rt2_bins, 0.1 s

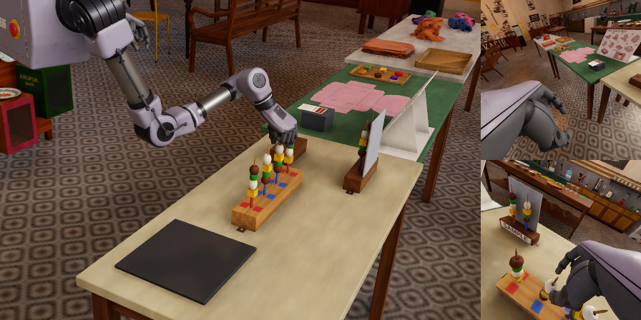R 569 -348 197, 16 18 -97, 44 -89 -10, 18, tips 15 23 125, 22 69 126, 5 44 72, -11 40 64, -27 38 58. L 549 400 333, 4 -37 -93, -97 -23 6, 18, tips 15 -24 124, 22 -69 126, 5 -44 74, -11 -40 66, -27 -38 59. Base. Camera -579 -1373 857, 62 65 -43, 74 -67 6

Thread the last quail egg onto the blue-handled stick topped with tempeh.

0 125 114 136 128 128 128 208 128 128 128 128 128 128 128 128 128 128 128 128 128 128 128 128 128 128 128 128 128 208 128 128 128 128 128 128 128 128 128 128 128 128 128 128 128 128 128 128
